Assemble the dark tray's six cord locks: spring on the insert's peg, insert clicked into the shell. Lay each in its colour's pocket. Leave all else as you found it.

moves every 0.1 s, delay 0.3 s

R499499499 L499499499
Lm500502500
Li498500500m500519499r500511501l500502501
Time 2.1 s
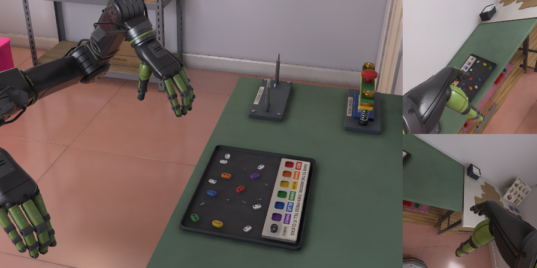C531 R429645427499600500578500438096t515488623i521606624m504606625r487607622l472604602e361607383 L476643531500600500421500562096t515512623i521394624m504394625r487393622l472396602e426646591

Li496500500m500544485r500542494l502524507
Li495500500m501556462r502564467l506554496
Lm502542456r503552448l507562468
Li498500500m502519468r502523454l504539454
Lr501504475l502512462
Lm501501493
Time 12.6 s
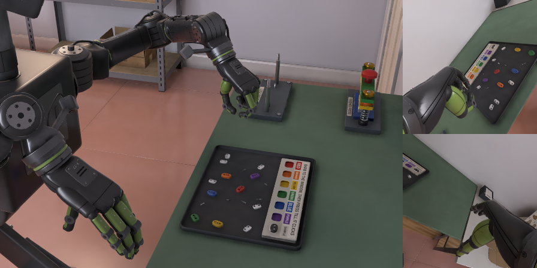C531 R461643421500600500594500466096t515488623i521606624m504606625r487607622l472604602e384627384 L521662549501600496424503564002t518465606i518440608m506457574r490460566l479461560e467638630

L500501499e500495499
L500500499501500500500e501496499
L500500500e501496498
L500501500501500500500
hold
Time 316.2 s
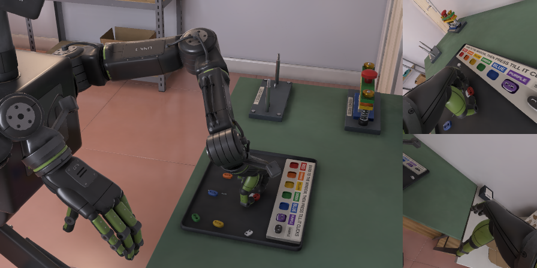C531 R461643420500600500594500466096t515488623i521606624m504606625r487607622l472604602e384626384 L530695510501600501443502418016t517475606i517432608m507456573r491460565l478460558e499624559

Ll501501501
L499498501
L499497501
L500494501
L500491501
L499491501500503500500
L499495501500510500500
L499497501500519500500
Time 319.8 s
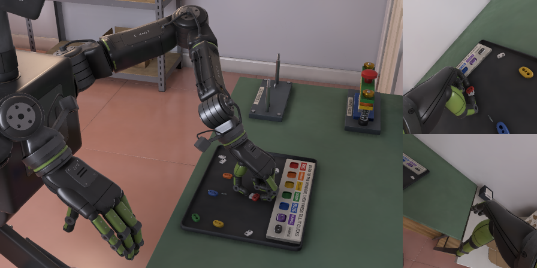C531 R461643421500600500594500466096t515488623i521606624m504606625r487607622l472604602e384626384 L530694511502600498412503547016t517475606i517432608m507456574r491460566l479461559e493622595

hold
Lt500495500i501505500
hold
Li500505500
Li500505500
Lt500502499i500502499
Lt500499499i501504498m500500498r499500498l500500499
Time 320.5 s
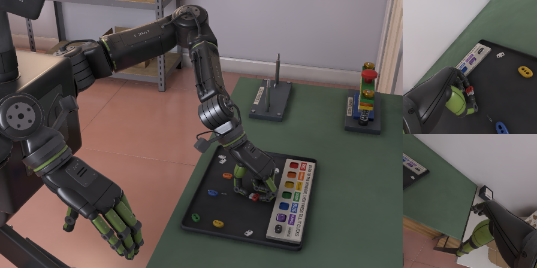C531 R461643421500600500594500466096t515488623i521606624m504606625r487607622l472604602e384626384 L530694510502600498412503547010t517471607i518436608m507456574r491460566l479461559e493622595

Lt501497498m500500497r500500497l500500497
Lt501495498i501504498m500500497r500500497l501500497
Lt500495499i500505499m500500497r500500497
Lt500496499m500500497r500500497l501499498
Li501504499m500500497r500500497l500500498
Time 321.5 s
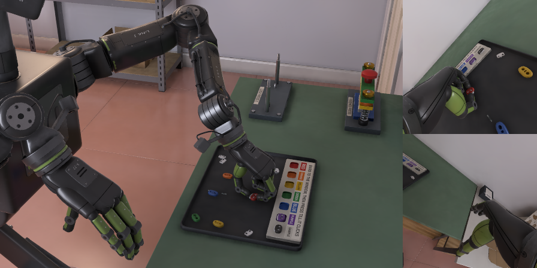C531 R461643421500600500594500466096t515488623i521606624m504606625r487607622l472604602e384626384 L530694510502600498412503547005t518468606i518440608m507456567r491460560l479461554e493622595

Lm500499498r499499499l500499499
Li501506498r499499499l500499499
Lt500496499
Lr500499499
Lr500498499
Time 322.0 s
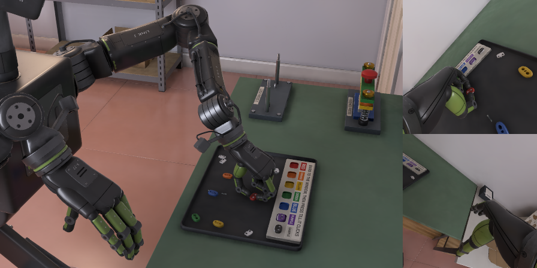C531 R461643420500600500594500466096t515488623i521606624m504606625r487607622l472604602e384626384 L530694510502600498412503547004t518467606i519441608m507455563r490459557l479459552e493622595

hold
hold
L500498501
L500496501t500497498i501504498m500500501
L500490501t500498498i500504498r500500501l500500501
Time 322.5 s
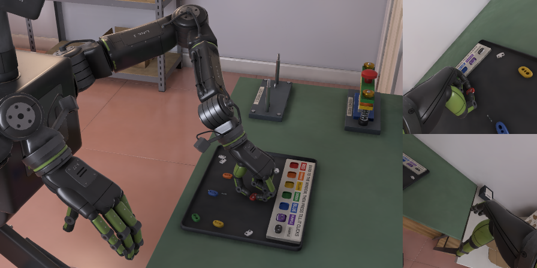C531 R461643421500600500594500466096t515488623i521606624m504606625r487607622l472604602e384626384 L530694510502600498412503547004t518467606i519441608m507455563r490457556l478458551e493622595

L500486502m500500502
L503486508500499500500t500498499
L506489516500496500500r500500501
L509491520500495500500m500500501l501501501
L505495513i501503499r500501501
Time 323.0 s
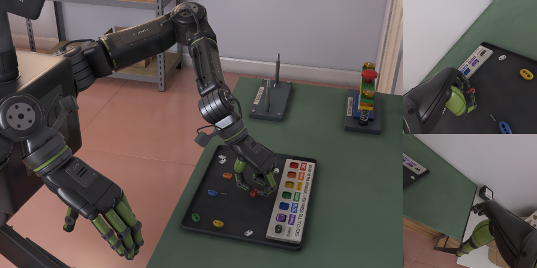C531 R461643420500600500594500466096t515488623i521606624m504606625r487607622l472604602e384626384 L530690512502600498412503547004t518467606i518441608m507455564r490457557l478458552e492620596

hold
hold
hold
Lm500501501
hold
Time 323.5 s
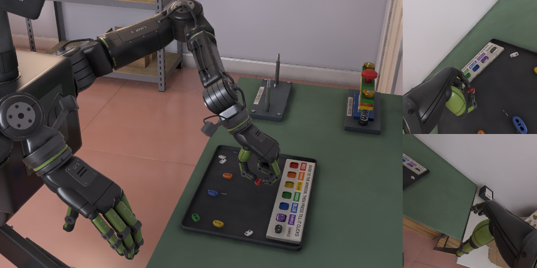C531 R461643421500600500594500466096t515488623i521606624m504606625r487607622l472604602e384626384 L533688517502600498410503543004t518467606i519441608m507455565r490458558l479459553e490620600

L502498505500499500500
L507494516500497500500
L512493527499494500500
L515495535499492500500
L517500539500491500500
L518505541500491500500e488505519
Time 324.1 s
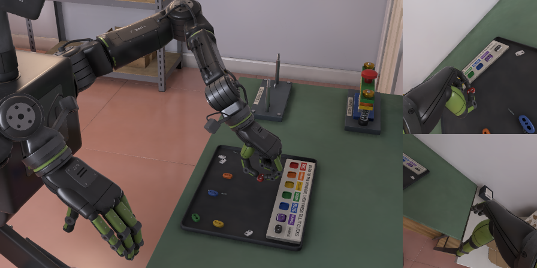C531 R461643420500600500594500466096t515488623i521606624m504606625r487607622l472604602e384626384 L536686523502600498408503539003t518467607i519441608m507456566r490458558l479459553e488620604

L516509537500492500500
L512508528500494499500i500504498
L508507518501496499500
L503503508
hold
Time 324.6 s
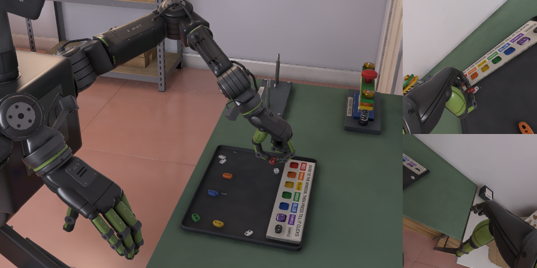C531 R461643421500600500594500466096t515488623i521606624m504606625r487607622l472604602e384626384 L545689542503600498403503525003t518467607i519441608m507456566r490458558l479459553e482624614

L500499500500500500500
hold
L499499500
hold
hold
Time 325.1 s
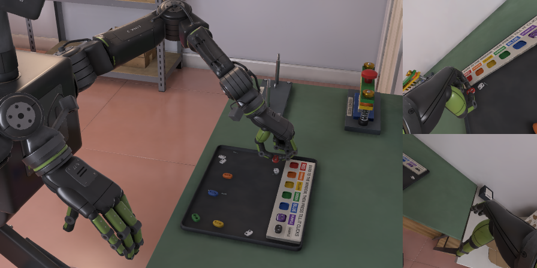C531 R461643421500600500594500466096t515488623i521606624m504606625r487607622l472604602e384626384 L546690544503600499403503523003t518467607i518441608m507456566r490458558l479459553e482625614

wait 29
Lt499498498
hold
hold
hold
Lt500499499
hold
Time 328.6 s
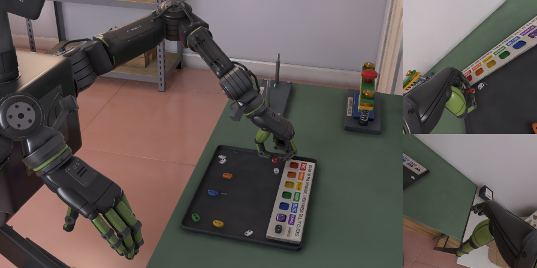C531 R461643421500600500594500466096t515488623i521606624m504606625r487607622l472604602e384626384 L546690544503600499403503523003t517467606i518441608m507456566r490458558l479459553e482625614

hold
L503499500t500498499
L507499499
L512499497
L516499496
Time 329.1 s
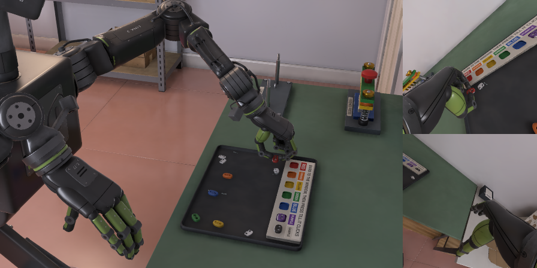C531 R461643421500600500594500466096t515488623i521606624m504606625r487607622l472604602e384626384 L546690544503600499403503523003t517467606i518441608m507456566r490458558l479459553e482625614

L518499496
L517499496
L513499497e506497490
L509499498
L504500499
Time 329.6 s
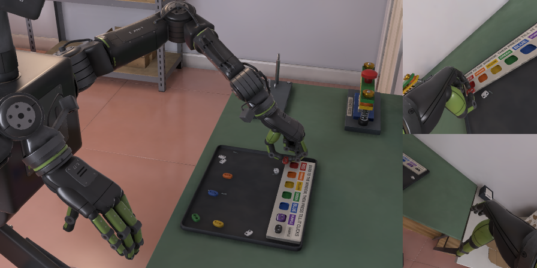C531 R461643421500600500594500466096t515488623i521606624m504606625r487607622l472604602e384626384 L554690542502600499403503523003t517467607i518441608m507456566r490458558l479459553e486625609

L501502500
L500503501
L499503501
L499502501
L499501500
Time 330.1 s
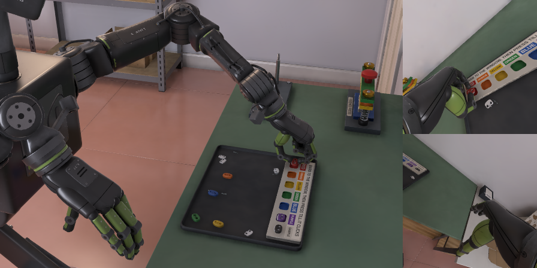C531 R461643421500600500594500466096t515488623i521606624m504606625r487607622l472604602e384626384 L558691541502600498403503523003t517467607i518441608m507456566r490458558l479459553e487624607

L499500500
hold
hold
hold
hold
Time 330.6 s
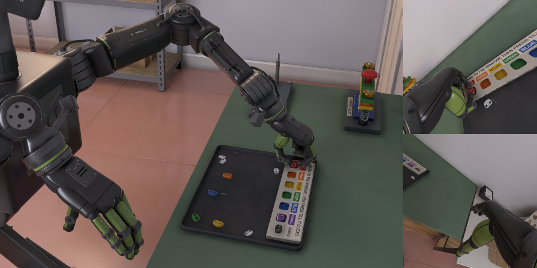C531 R461643421500600500594500466096t515488623i521606624m504606625r487607622l472604602e384626384 L557693541503600498403503523003t517467607i518441608m507456566r490458558l479459553e487625607

Lt500499499i500502499
Lt500499500i500501500
Lt500502500i500498500
Lt500503500i500498499
hold
Lt500501500i500497500m500500503r500500502l500500502
Lt500499500i500498500m500500505r500501505l500501504
Lm500500506r500500504
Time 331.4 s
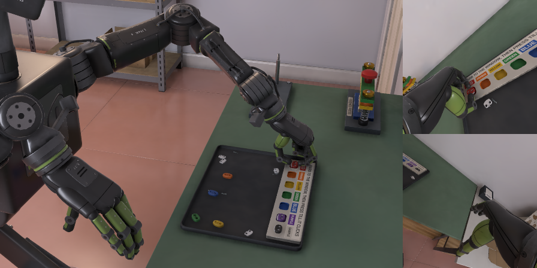C531 R461643421500600500594500466096t515488623i521606624m504606625r487607622l472604602e384626384 L557692541503600498403503523007t517470607i518439608m507456566r490458558l479459553e487625607

Lm499500505r500500503l500500503
Lr500500502l500500502
Lr500500502
Lt500495500i500505500m500500501r500501503l501501502
hold
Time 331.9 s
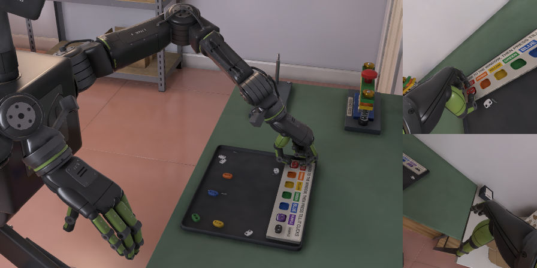C531 R461643421500600500594500466096t515488623i521606624m504606625r487607622l472604602e384626384 L557692541503600498403503523007t517469607i518437608m506457573r490459564l478460558e487625607

Li500505500
Lt500502499i501505500
Lt500500498i500502499r500500499
Lm500500498r500500497l500499498
Lt500497499i500501499m500500497l500500497
Lt500499501i500502501m500500501r500500501l500500501
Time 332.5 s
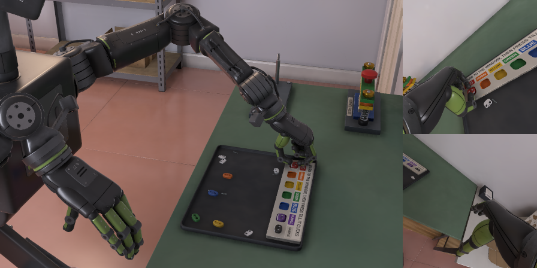C531 R461643421500600500594500466096t515488623i521606624m504606625r487607622l472604602e384626384 L557692541503600498403503523003t517467607i518442608m506457574r490460566l479461559e487625607

Lt500496501i500504501m500500502
Lt500496501i500500501
Lt500496500
Lt500497500i500499499
Lt500497500
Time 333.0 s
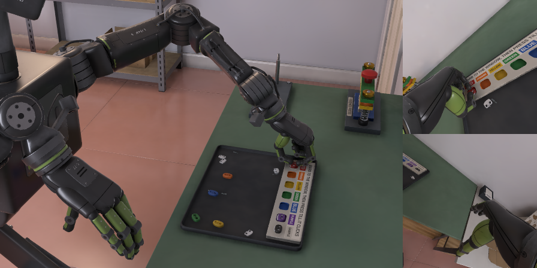C531 R461643421500600500594500466096t515488623i521606624m504606625r487607622l472604602e384626384 L558692541503600498403503523000t517463606i519444609m506457574r490460566l479461560e487625607

Lt500497500
Lt500497500
Lt500500499i500503499m500500499r500500499l500500499
Lt500500499m500500497r500500497l500500497
hold
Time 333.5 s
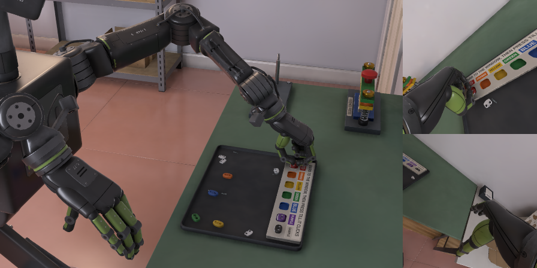C531 R461643421500600500594500466096t515488623i521606624m504606625r487607622l472604602e384626384 L557692541503600498403503523000t517458606i519444608m506457574r490460566l479461560e487625607

Lm500500497r500500497
Lm500500497r500499498l501499498
Lr500499498
Ll500499498
L499499500i500501500
L498499499
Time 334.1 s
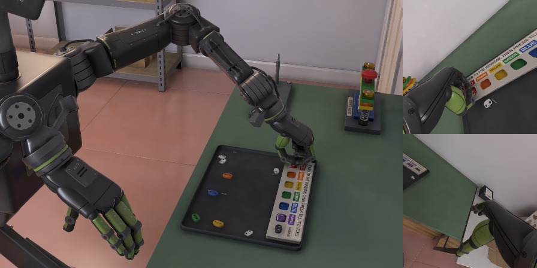C531 R461643421500600500594500466096t515488623i521606624m504606625r487607622l472604602e384626384 L557692541503600498403503523000t517459605i519446607m506457569r490459562l479460556e487625607

hold
hold
Lm500500499
hold
hold
hold
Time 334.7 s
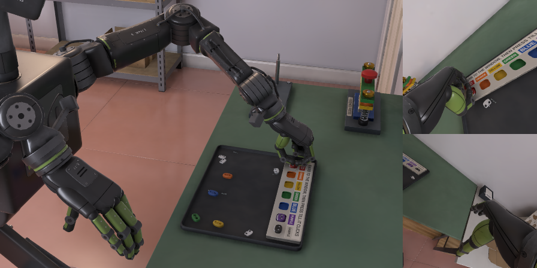C531 R461643421500600500594500466096t515488623i521606624m504606625r487607622l472604602e384626384 L557692541503600498403503523000t517459605i519446607m506457568r490459561l478460555e487625607

Lt501503501i500498500m500500502r500500501l500500501
Lt500508502i499493500m500499504r500501503l500500503
Lt500510502i499491501r500501505
Lt500510502m500499503r500501503
Lt500508501m500500502r500500502l500500501
Li500499500
Lt500502500m500501501l500501501
L499499500t500499500m500501501l501501502
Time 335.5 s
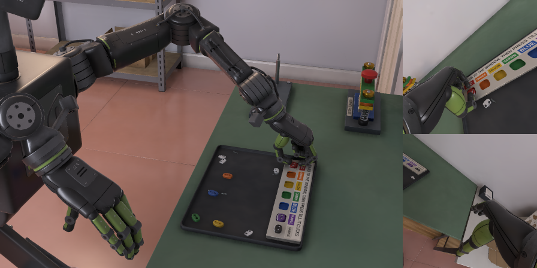C531 R461643421500600500594500466096t515488623i521606624m504606625r487607622l472604602e384626384 L557692541503600498403503523008t518469607i518437608m506456573r490460565l478460558e487625607

hold
Lt500498500
hold
hold
hold
hold
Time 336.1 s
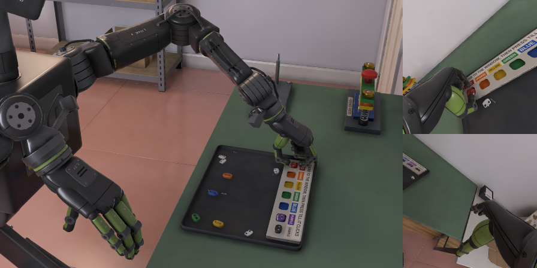C531 R461643421500600500594500466096t515488623i521606624m504606625r487607622l472604602e384626384 L557693541503600499403503523008t518470607i518437608m507457574r490460566l479461560e487625607

L499497500
L499495500
L499493500
L499492500t500501500i500499500
L495492499500506500500
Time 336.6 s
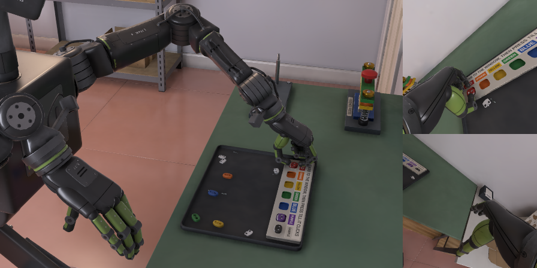C531 R461643421500600500594500466096t515488623i521606624m504606625r487607622l472604602e384626384 L557692541503600498403503523007t518469607i518437608m507457574r491460566l479461560e487625607

L489493497500513500500
L482493495500521500500
L477492494500528500500e489499515
L475491493500531500500
L474493492500532500500
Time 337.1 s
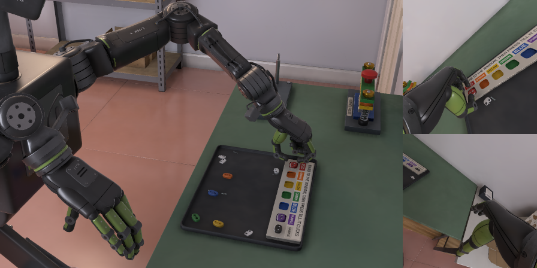C531 R461643421500600500594500466096t515488623i521606624m504606625r487607622l472604602e384626384 L554689540502600498407503536009t518470607i518436608m506457574r490460566l479461560e485625610

L474495492500532500500
L475497492500532500500
L475500492500533500500
L475503492500532500500
L474505492500532500500
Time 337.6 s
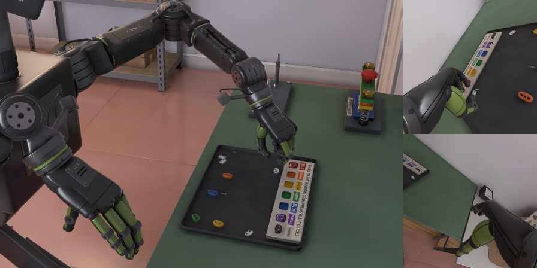C531 R461643421500600500594500466096t515488623i521606624m504606625r487607622l472604602e384626384 L540685536502600497442503581009t518470607i518436608m506457574r491460566l479461560e481627616

L474507492500532500500e506507494
L474508492500533500500e508505491
L476509492500532500500e510506488
L481508493500525500500
L486506495500517500500
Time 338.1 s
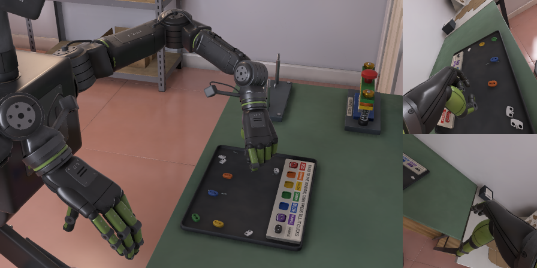C531 R461643421500600500594500466096t515488623i521606624m504606625r487607622l472604602e384626384 L527688531500600496498504600009t518470607i518436608m506457574r491460566l479461560e483632614

L493502499500509500500
L497500500
hold
hold
hold
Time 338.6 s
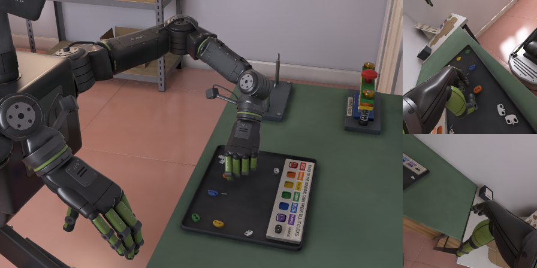C531 R461643421500600500594500466096t515488623i521606624m504606625r487607622l472604602e385627384 L519691529499600496532504595009t518470607i518436608m506457574r491460566l479461560e486634611

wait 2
L492501503
L486503505500501500500
L489504504
L496504502
L499504500
L500503500
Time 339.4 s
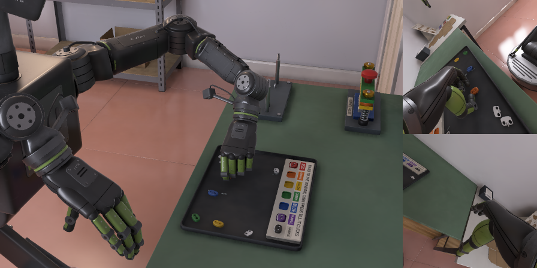C531 R461643421500600500594500466096t515488623i521606624m504606625r487607622l472604602e385627384 L515693530499600496532504595009t518470607i518436608m506457574r491460566l479461560e484635613

hold
hold
hold
Lt500495500i500505500
hold
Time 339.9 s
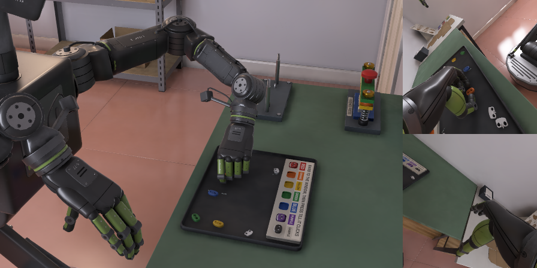C531 R461643421500600500594500466096t515488623i521606624m504606625r487607622l472604602e385627384 L515694530499600496532504595009t518470607i518436608m506457574r491460566l479461560e484635613

Li500505500
Li501505500
Lt500501498i500502498l500500499
Lt501499497i501504497m500500497r500500497l500500497
hold
Lt500496499i500503500m500500497
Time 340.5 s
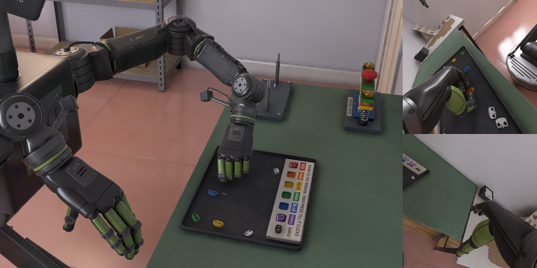C531 R461643421500600500594500466096t515488623i521606624m504606625r487607622l472604602e385627384 L515694530499600496532504595003t517467607i518441609m507457574r491460566l479461560e484635613

Lm500500497r500500497l500500498
Lt500497499m500500497l500500498
Lm500500497r499500497l500499498
L500500500m500500497r499499498l500499498
L500498500
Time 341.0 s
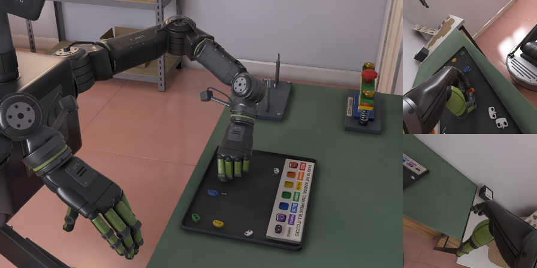C531 R461643421500600500594500466096t515488623i521606624m504606625r487607622l472604602e385627384 L515694530499600496532504595002t517467606i518442608m507457569r491460561l479461556e484635613

L500494500
L500489500m500499499r500499499l500499499
L500489501500497500500t501496498i501504498
L501492502500491500500
L504495504500482500500e492493509
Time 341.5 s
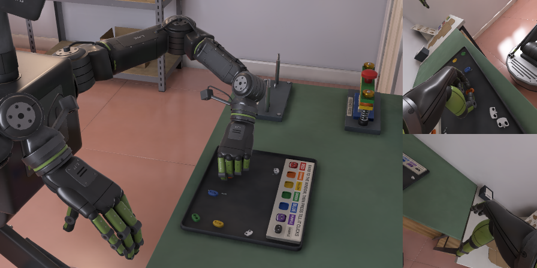C531 R461643421500600500594500466096t515488623i521606624m504606625r487607622l472604602e385627384 L515692530499600496532504595002t518466606i518442608m507457566r490459559l478459554e484635613

L507495505500474500500
L508494505500469500500
L508495505500467500500
L508495505500467500500
L508497505499467500500
